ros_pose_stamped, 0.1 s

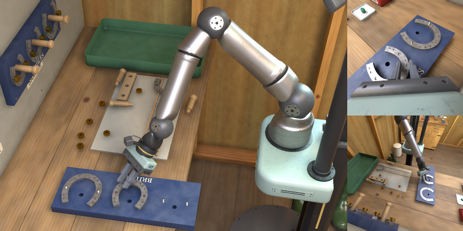R 558 301 57, 47 49 -73, 72 -69 0, 20. Base. Camera 193 1322 1373, 14 -71 -69, -98 -19 0
pose: {position: {x: 0.5583, y: 0.3009, z: 0.0566}, orientation: {x: -0.857, y: -0.364, z: -0.336, w: 0.144}}
gripper: {position: 0.0205}
base: {forward: 0.0000, left: 0.0000, turn_left: 0.000}

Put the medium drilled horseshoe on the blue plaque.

pose: {position: {x: 0.5583, y: 0.3008, z: 0.0496}, orientation: {x: -0.857, y: -0.363, z: -0.336, w: 0.146}}
gripper: {position: 0.0002}
